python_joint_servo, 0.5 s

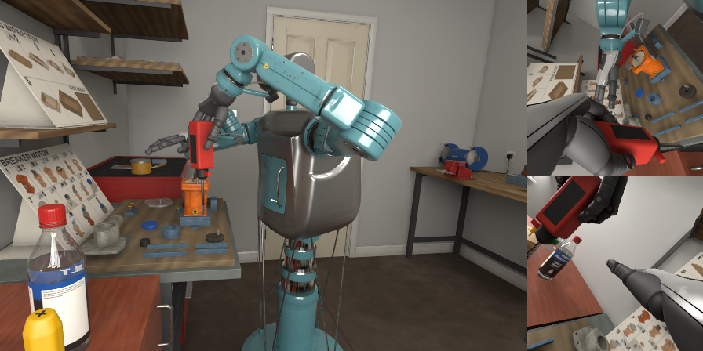R joints 83 2 -72 113 17 -96 68, 485 108 242, 44 16 -88, 83 30 47, 29, tips 68 93 81, 24 137 104, 4 138 115. L joints 109 69 -67 111 110 -77 -37, 459 270 325, 35 9 -93, -23 97 0, 36, tips 16 -20 124, 21 -72 125, 5 -71 126. Torso joints 296. Base. Camera 635 979 392, -42 -89 -19, -91 42 3
right.servo_j([1.446, 0.043, -1.251, 1.967, 0.295, -1.677, 1.195])
right.gripper.move(0.029)
right.move_thumb(0.068, 0.093, 0.081)
right.move_index(0.024, 0.137, 0.104)
right.move_middle(0.004, 0.138, 0.115)
left.servo_j([1.897, 1.212, -1.175, 1.937, 1.917, -1.345, -0.643])
left.gripper.move(0.036)
left.move_thumb(0.016, -0.020, 0.124)
left.move_index(0.021, -0.072, 0.125)
left.move_middle(0.005, -0.071, 0.126)
torso.move(0.296)
base.move(0.000, 0.000, 0.000)

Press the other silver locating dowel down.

right.servo_j([1.446, 0.043, -1.251, 1.968, 0.295, -1.678, 1.196])
right.gripper.move(0.071)
right.move_thumb(0.017, -0.013, 0.123)
right.move_index(0.016, 0.105, 0.124)
right.move_middle(0.006, 0.044, 0.075)
left.servo_j([1.898, 1.211, -1.174, 1.936, 1.918, -1.347, -0.641])
left.gripper.move(0.021)
left.move_thumb(0.018, -0.047, 0.117)
left.move_index(0.020, -0.053, 0.120)
left.move_middle(0.005, -0.064, 0.123)
